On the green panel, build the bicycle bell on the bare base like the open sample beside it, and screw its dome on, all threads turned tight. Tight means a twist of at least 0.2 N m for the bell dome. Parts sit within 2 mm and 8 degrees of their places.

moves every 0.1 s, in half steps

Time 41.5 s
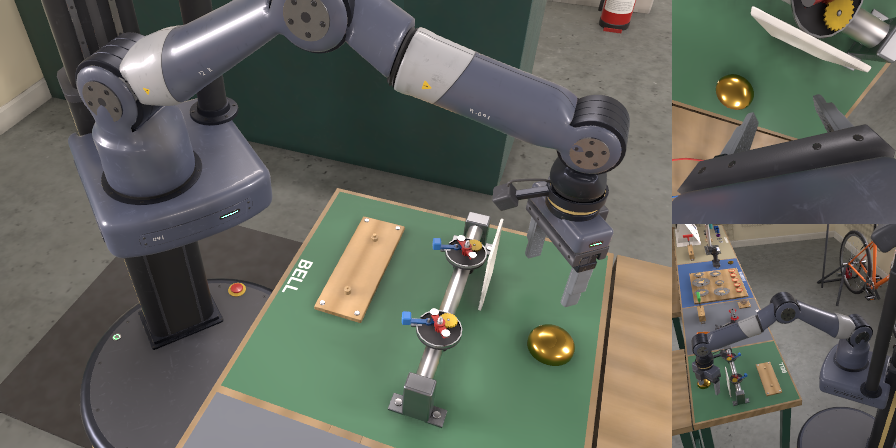C543 R569658393500600500470500595082e490571427

hold
hold
R492498489500492500500
R490494475500482500500
R487494458500474500500
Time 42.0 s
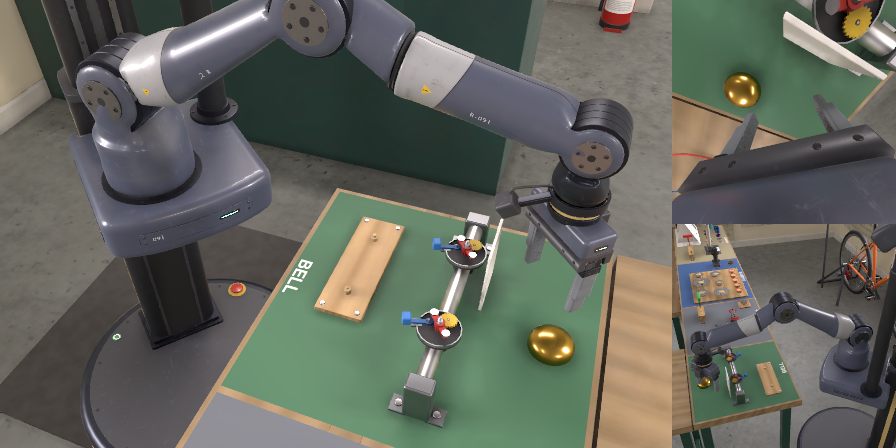C543 R568657389500600500461500592082e490572425

R486494447501468498500
R485500444501466498500
R484504446500466500500
R486506456498472499500
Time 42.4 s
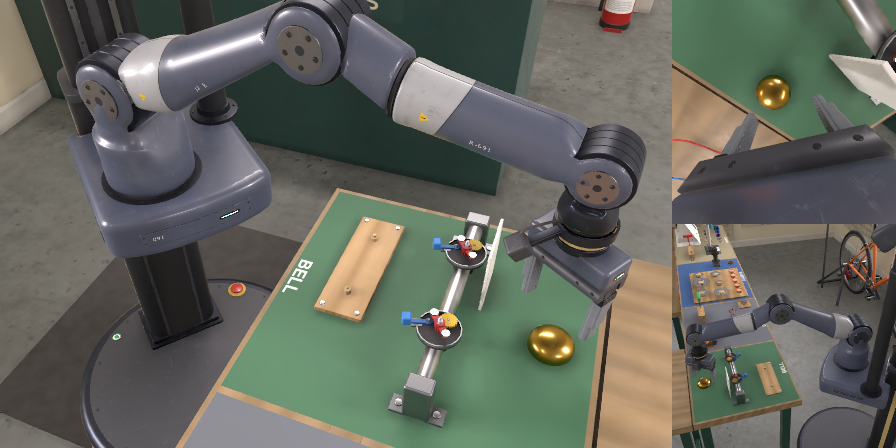C543 R566658376500600501440499580082e490577419

R488506470498480499500
R490504489
R491502500500498500500
hold
